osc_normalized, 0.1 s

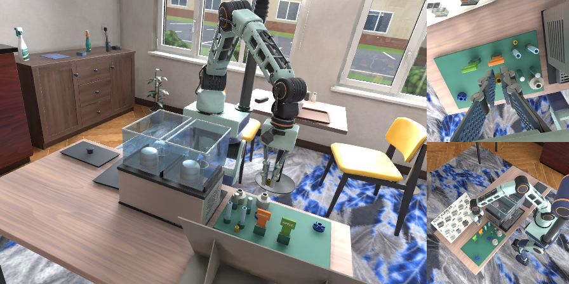R 443 371 236, 1 1 -100, -1 -100 -1, 11. Base. Camera 1190 428 691, -85 -29 -44, -37 92 11

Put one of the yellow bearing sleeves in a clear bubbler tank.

[-0.021, -0.115, 0.090, 0.000, 0.000, 0.000, 1.00, 0.000, 0.000, 0.000]
